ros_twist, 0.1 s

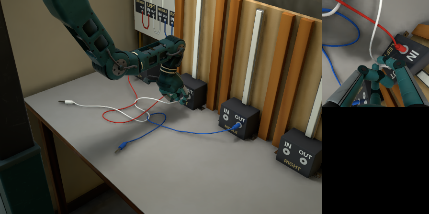R 532 1 877, 42 0 -91, 91 -1 42, 21, tips 0 30 107, 12 7 153, -11 6 152. Base. Camera -311 -823 1638, 56 61 -56, 74 -67 1

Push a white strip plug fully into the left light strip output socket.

twist: {linear: {x: 0.000, y: 0.000, z: 0.000}, angular: {x: 0.00, y: 0.00, z: 0.00}}
gripper: {position: 0.018}
thumb: {thumb_x: 0.000, thumb_y: 0.000, thumb_z: 0.000}
index: {index_x: 0.000, index_y: 0.000, index_z: 0.000}
middle: {middle_x: 0.000, middle_y: 0.000, middle_z: 0.000}
cmd_vel: {linear: {x: 0.000, y: 0.000}, angular: {z: 0.00}}
